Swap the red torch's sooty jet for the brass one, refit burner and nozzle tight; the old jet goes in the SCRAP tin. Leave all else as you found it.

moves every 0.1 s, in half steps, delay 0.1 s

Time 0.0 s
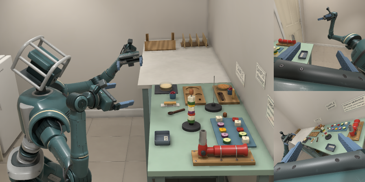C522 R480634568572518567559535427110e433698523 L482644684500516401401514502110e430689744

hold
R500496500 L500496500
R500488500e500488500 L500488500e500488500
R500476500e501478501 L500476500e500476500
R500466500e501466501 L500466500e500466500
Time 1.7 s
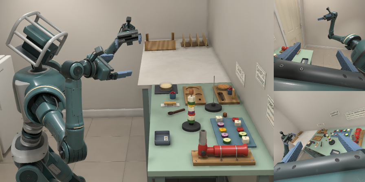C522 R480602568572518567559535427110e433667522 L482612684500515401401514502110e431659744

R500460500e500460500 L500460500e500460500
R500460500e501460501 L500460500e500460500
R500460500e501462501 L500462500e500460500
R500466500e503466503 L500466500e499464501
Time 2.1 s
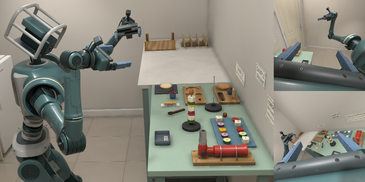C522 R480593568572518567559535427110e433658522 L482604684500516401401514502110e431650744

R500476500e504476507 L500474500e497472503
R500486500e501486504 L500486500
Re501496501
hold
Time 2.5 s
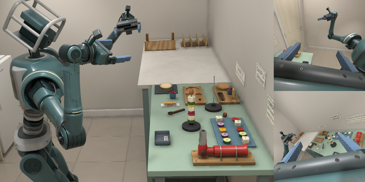C522 R480589568572518567559535427110e433653523 L482599684500516401401514502110e430644744

hold
hold
hold
hold
B501497499
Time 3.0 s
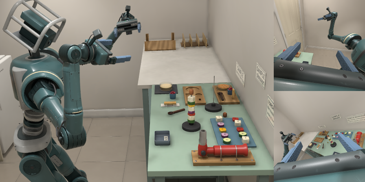C522 R480589568572518567559535427110e434653523 L482599684500516401401514502110e430644744

B501494498
B502490496
B503487495
B504484494
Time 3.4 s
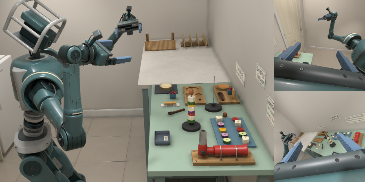C522 R481589564573518566558535427110e434653520 L484599680499515401401514503110e432644742

B504482493
B505479492
B505476492
B506474491
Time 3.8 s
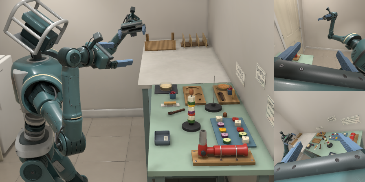C522 R483588554574518565557535425110e435653511 L489599669497515401401514505110e438644733

B506472489
B507470488
B507467488
B507465487
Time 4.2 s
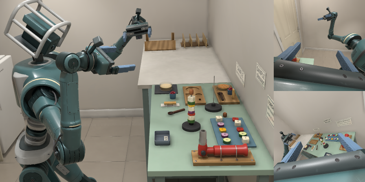C522 R485589538576518562554535424110e436653498 L495599653493515401401514509110e446644719

B508464487
R500500500 B508464486
B508463486
B508462486
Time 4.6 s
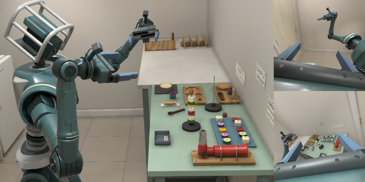C522 R488589518579518559551535421110e437653480 L502599633489516402402514513110e456644701

B509461486
B509461485
B508461485
B508461486
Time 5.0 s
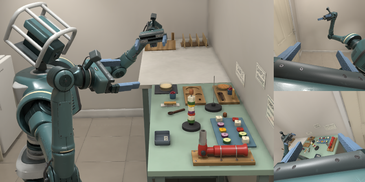C522 R490589497581518556547535419110e437653462 L509599611485516402402514517110e466644682

B508462486
B508463486
B508465487
B508466487
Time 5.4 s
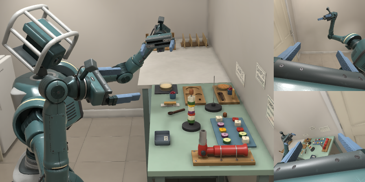C522 R490589476584518552544535417110e436653443 L515599589481516403403514521110e474644662

B507467488
B507469489
B506471489
B506474490
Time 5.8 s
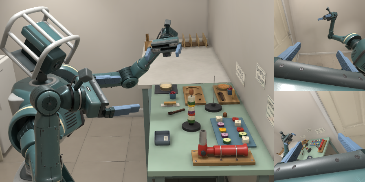C522 R490589459585518549541535416110e435653427 L519599571477516404404514525110e481644644

B505476491
B505479492
B504481493
B504484494
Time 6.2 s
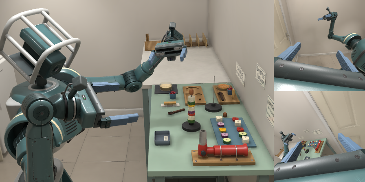C522 R490589446587518547539535415110e433653415 L521599557475516405405514528110e486644631

B503487495
B502490496
B501493498
hold
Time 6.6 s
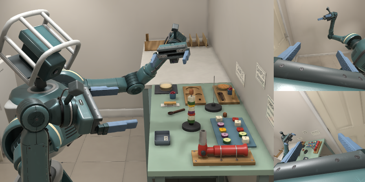C522 R489589439587518545537535414110e432653409 L522599550473516405405514529110e488644623

hold
hold
hold
hold
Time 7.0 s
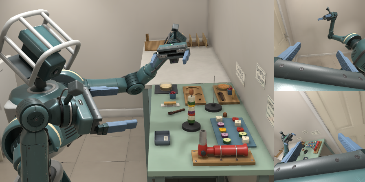C522 R489589439587518545538535414110e432653408 L522599550473515405405514529110e489644623

hold
L503504497501500499500
L507514490504500493500
L514528480507502487500e501494496
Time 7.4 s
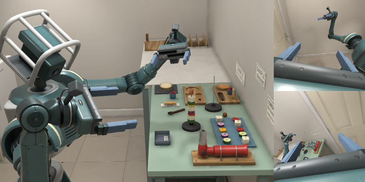C522 R489589439587518545537535414110e432653408 L523600550474517405405515529110e489644622

L520542472511502480500e504488493
L527556467516502473500e504488490
L533572465520506466500e506484486
L538588465524508462500e508480483
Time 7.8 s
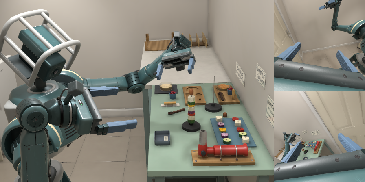C522 R489589439587518545537535414110e432653408 L528610543475530408410528533110e490642621

L541598470528512458500e507474484
L542606480533518453500e506472483
L545612494537522452500e507476482
L547614510540526452500e504476479
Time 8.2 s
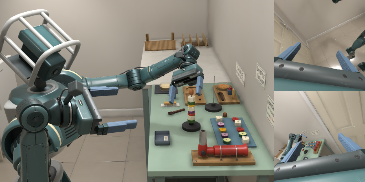C522 R489589439587518545537535414110e432653408 L537633538480557421427546551110e491637617

L547610527542532452500e503474480
L545602545545536455500e501468484
L544588558545538460500e501474482
L544574569545538466500e501474482
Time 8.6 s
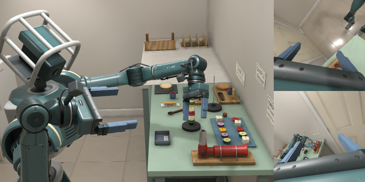C522 R489588439587518545537535414110e432653408 L547656545488585449460543581110e492631612

L541562578545538472500e501476484
L537544579542536477500e500476486
L533530575537532483500e499482487
L527518566531526489500e497482489
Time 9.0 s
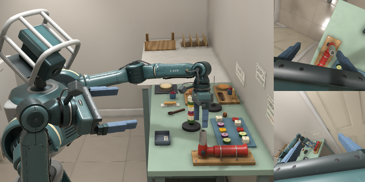C522 R489589439587518545537535414110e433653408 L555668562496598481492518598110e492626608

L520508554525520492500
L513504541520516494500
L507502524511510497500
L504502510
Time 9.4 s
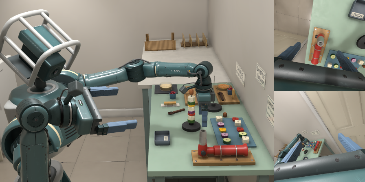C522 R489589439587518545537535414110e432653408 L559670573500600499508501600110e492623607

L501500501501500499500
hold
hold
L500522500500500500460
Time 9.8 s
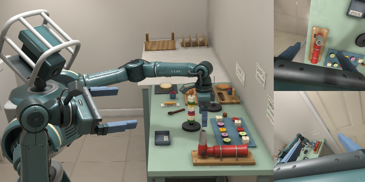C522 R489589439587518545537535414110e432653408 L560670574500600500508500600110e492623607

L501546499500500500460
L503574500500500500460
L503588500500500500460
L500586500500500500460
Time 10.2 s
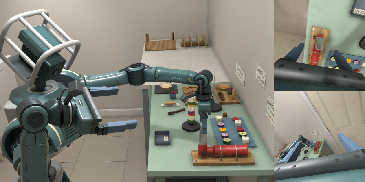C522 R489589439587518545537535414110e432653408 L560682574500600500508500600087e493627608

L500572500500500500465
L500554500
L501536499
L500518500
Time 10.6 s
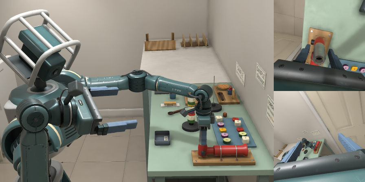C522 R489589439587518545537535414110e432653408 L560697574500600500508500600051e493635608

hold
hold
L500498500500500500460
L501500499500500500460
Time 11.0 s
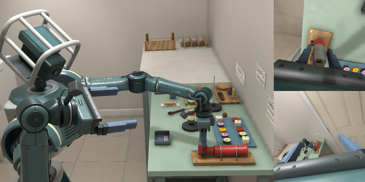C522 R489589439587518545537535414110e432653408 L560698574500600500509500600047e493637608

L501500499500500500460
L500500500500500500466
L500500500500496500500
L500500500500484500500
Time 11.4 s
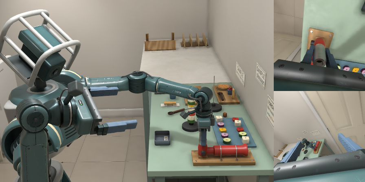C522 R489589439587518545537535414110e432653408 L560698574500600500508500600033e493637608

L500500500500468500500
L500500500500448500500
L500500500500430500500
L500500500500414500500
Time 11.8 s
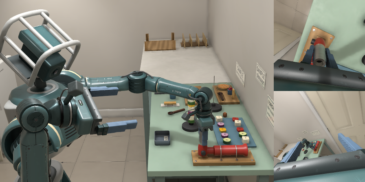C522 R489589439587518545537535414110e432653408 L560698574500600500479500598033e493636608

L500500500499402501500
L500500500499398501500
L500500500500398500500
L500500500500398500500
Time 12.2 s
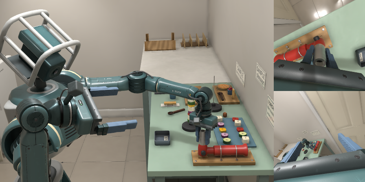C522 R489589439587518545537535414110e432653408 L560698574500600500419500558033e493636608

L501500499500396500500
L501500499500396500500
L501500499500396500500
L501500499500398500500e501492499
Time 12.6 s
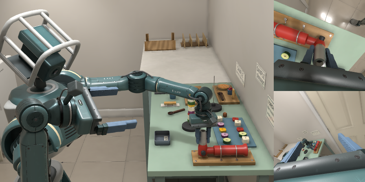C522 R489589439587518545538535414110e432653408 L560698574500600500401500484033e493636608

L501500499499398501500
L501500499499396501500
L501500499500396500500
L501500499500396500500
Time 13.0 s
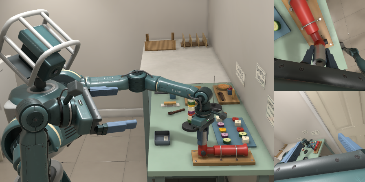C522 R489589439587518545537535414110e432653408 L560698574500600500441500419033e493635608

L503500500500396500500
L503500500500398500500
L503500500500398500500
L503500500500396500500
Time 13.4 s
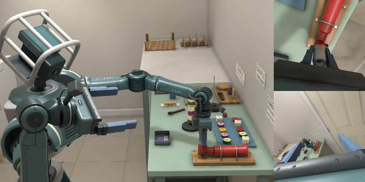C522 R489589439587518545537535414110e432653408 L560698574500600500514500401033e493635607

L503500500500396500500
L503500500500396500500
L503500500500396500500
L503500500500398500500
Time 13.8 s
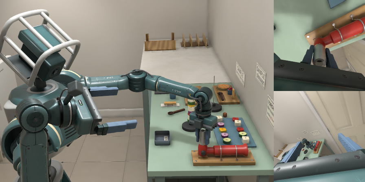C522 R489589439587518545537535414110e432653408 L560698573500600500580500440033e493635607

L501500501500398500500
Re500502500 L501500501500396500500e500490500
L501500501500396500500
L501500501500396500500
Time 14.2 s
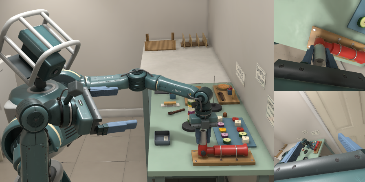C522 R489589439587518545537535414110e432653408 L560698573500600501599500514033e493634607

L501500501500404500500
L501500501499440499500
hold
hold
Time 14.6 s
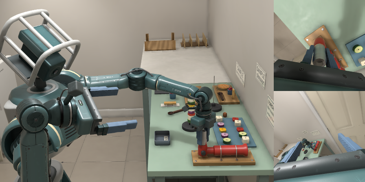C522 R489589439587518545537535414110e432653408 L560698573500600500577500564033e493633607

L500500500500500500500
L500500500500500500510
L500500500500504500508
L500500500500514500500
L500500500500552500500
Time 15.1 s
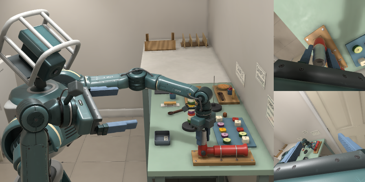C522 R489589439587518545537535414110e432653408 L560698574500600500577500564041e493633607

L500500500500590500500
L500500500500606500500
L500500500500610500500
L500500500500610500500
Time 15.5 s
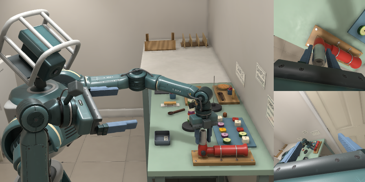C522 R489589439587518545537535414110e432653408 L560698574500600500599500512041e493633607

L500500500500610500500
L500500500500610500500
L500500500501610499500
L500500500500610497500
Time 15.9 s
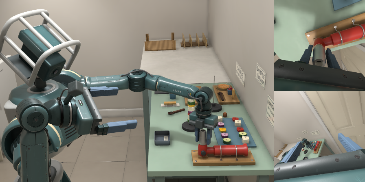C522 R489589439587518545537535414110e432653408 L560698574499600500575500434041e493634607

L500500500499610499500
L500500500500610500500
L500500500500610500500
L500500500500610500500
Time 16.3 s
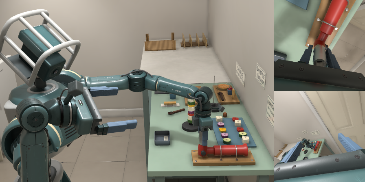C522 R489589439587518545537535414110e432653408 L560698574500600500502500400041e493635608

L500500500500610500500
L499500499501610499500
L500500500501610499500
L500500500500610500500
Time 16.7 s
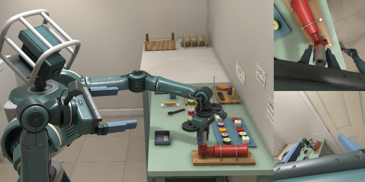C522 R489589439587518545537535414110e432653408 L560698574500600500427500431041e493635608

L500500500500610500500
L500500500500610500500
L500500500500610500500
L500500500500610500500
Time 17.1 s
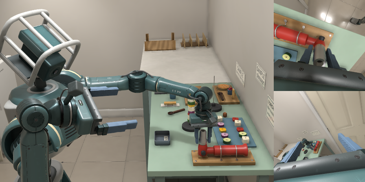C522 R489589439587518545537535414110e432653408 L560698574500600500400500508041e493636608

L500500500500610500500
L500500500500610500500
L500500500500610500500
L500500500500610500500
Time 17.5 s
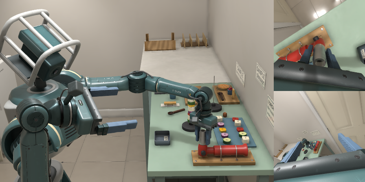C522 R489589439587518545537535414110e432653408 L560698574500600500439500579041e493636608

L500500500500604500500
L500500500500578500500
L500500500500546500460
L500500500500514500500
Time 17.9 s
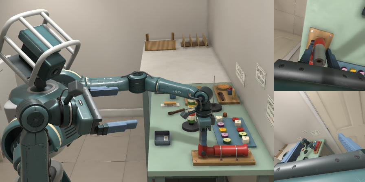C522 R489589439587518545537535414110e432653408 L560698574500600500507500600041e493637608

L500500500500486500500
L500500500500446500500
L500500500500412500500
L500500500500400500500
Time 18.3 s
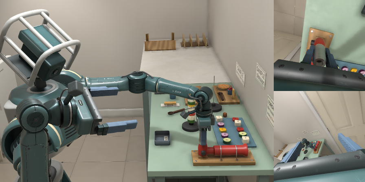C522 R489589439587518545537535414110e432653408 L560698574500600500496500600033e493637608

Re500502500 L500500500500396500500e500492500
L500500500500396500500
L500500500500396500500
L500500500500396500500
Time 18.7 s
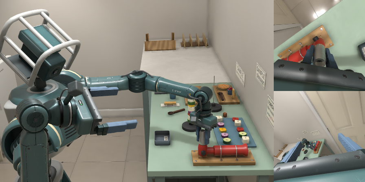C522 R489589439587518545538535414110e432653408 L560697574500600500428500569033e493636608

L500500500500396500500
L500500500499396501500
L501500499499396501500
L501500499500396500500
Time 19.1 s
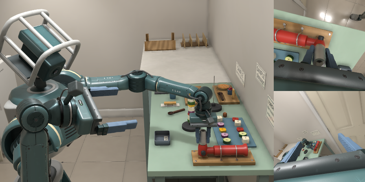C522 R489589439587518545537535414110e432653408 L560697574500600500400500497033e493635608

L501500499500396500500
L501500499500396500500
L500500500500396500500
L500500500500396500500
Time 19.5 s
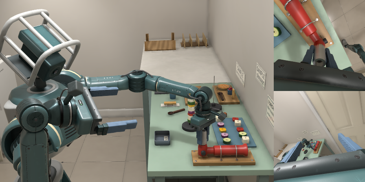C522 R489589439587518545537535414110e432653408 L560697574500600500431500427032e493635608

L500500500500396500500
L500500500499396501500
L501500499499396501500
L501500499499396501500
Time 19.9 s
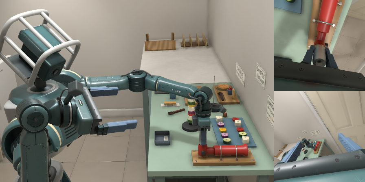C522 R489589439587518545537535414110e432653408 L560697574500600500503500400032e493635608

Re500502500 L500500500499396501500e500492497
L500500500500396500500
L501500499500396500500
L501500499500396500500
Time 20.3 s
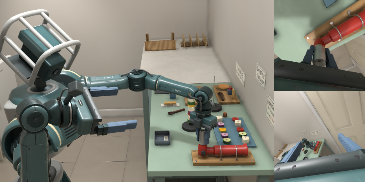C522 R489589439587518545537535414110e432653408 L560697574500600500573500432032e493634607

L501500499500396500500
L501500499500396500500
L501500499500396500500
L501500499500396500500
